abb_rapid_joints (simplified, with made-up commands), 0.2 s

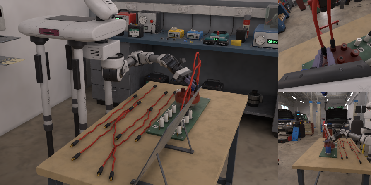R joints -95 89 77 137 114 47 -38, 710 97 957, 84 -23 -50, -27 -96 -1, 14. Torso joints 520. Base. Camera 1122 -1614 1566, -38 86 -35, 91 41 0
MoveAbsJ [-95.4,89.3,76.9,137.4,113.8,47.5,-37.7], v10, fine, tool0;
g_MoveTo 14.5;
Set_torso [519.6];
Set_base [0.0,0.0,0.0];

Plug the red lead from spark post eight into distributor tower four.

MoveAbsJ [-95.0,88.6,78.6,137.4,115.1,47.7,-37.8], v50, fine, tool0;
g_MoveTo 0.5;
Set_base [-0.2,-0.2,0.0];
